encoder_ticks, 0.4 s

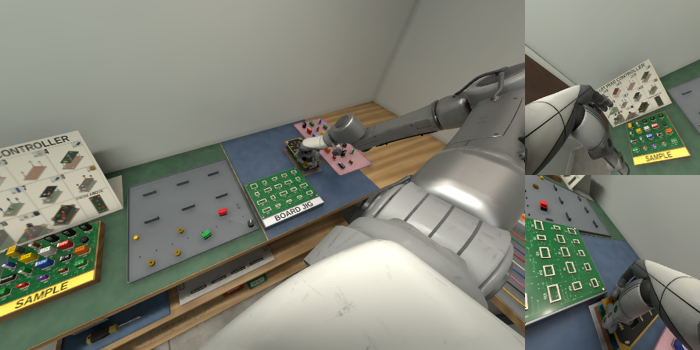R joints -6 99 -42 98 -23 15 101, 445 -559 57, 0 1 -100, 92 38 0, 4, tips 17 36 122, 18 65 123, 7 48 68, -11 46 60. L joints 52 73 -16 126 73 -100 54, 579 344 417, 0 0 -100, -100 0 0, 104, tips 9 10 133, 25 -112 135, 6 -113 135, -11 -113 131. Torso joints 821. Base. Head -39 48. Camera 114 -51 638, 51 -42 -75, -63 -77 0
1984,3176,1570,3165,1786,2215,3201,4,17,36,122,18,65,123,7,48,68,-11,46,60,2640,2878,1867,3483,2879,910,2659,104,9,10,133,25,-112,135,6,-113,135,-11,-113,131,821,0,0,2048,1601,2598

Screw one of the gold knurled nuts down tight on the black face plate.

2022,3202,1501,3217,1786,2092,3312,0,22,54,115,22,50,116,7,48,68,-11,47,60,2640,2878,1866,3483,2879,910,2659,104,9,10,133,25,-112,135,6,-113,135,-11,-113,131,821,0,0,2048,1602,2598
